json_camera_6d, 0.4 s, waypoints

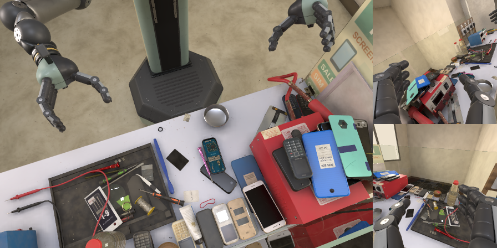R -238 -33 582, 59 79 -19, -79 50 -36, 100, tips 0 -61 145, 23 56 146, 0 56 146, -23 56 146. L 270 -198 620, -36 87 -33, -76 -8 64, 104, tips 0 61 146, 23 -61 147, 0 -61 147, -23 -61 147. Camera 772, -1 -38 -93
{"right": {"position": [-0.238, -0.033, 0.582], "rotation": [0.184, -0.364, -0.913, -0.788, 0.501, -0.358], "gripper": 0.100, "thumb": [0.000, -0.061, 0.145], "index": [0.023, 0.056, 0.146], "middle": [0.000, 0.056, 0.146], "ring": [-0.023, 0.056, 0.146]}, "left": {"position": [0.270, -0.198, 0.620], "rotation": [-0.534, -0.483, -0.694, -0.764, -0.077, 0.641], "gripper": 0.104, "thumb": [0.000, 0.061, 0.146], "index": [0.023, -0.061, 0.147], "middle": [0.000, -0.061, 0.147], "ring": [-0.023, -0.061, 0.147]}}

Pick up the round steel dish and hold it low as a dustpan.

{"right": {"position": [-0.213, -0.012, 0.583], "rotation": [0.495, -0.421, -0.760, -0.667, 0.377, -0.643], "gripper": 0.073, "thumb": [0.000, -0.049, 0.145], "index": [0.023, 0.039, 0.147], "middle": [0.000, 0.039, 0.147], "ring": [-0.023, 0.039, 0.147]}, "left": {"position": [0.221, -0.181, 0.612], "rotation": [-0.707, -0.639, -0.303, -0.435, 0.055, 0.899], "gripper": 0.102, "thumb": [0.000, 0.060, 0.145], "index": [0.023, -0.057, 0.147], "middle": [0.000, -0.057, 0.147], "ring": [-0.023, -0.057, 0.147]}}
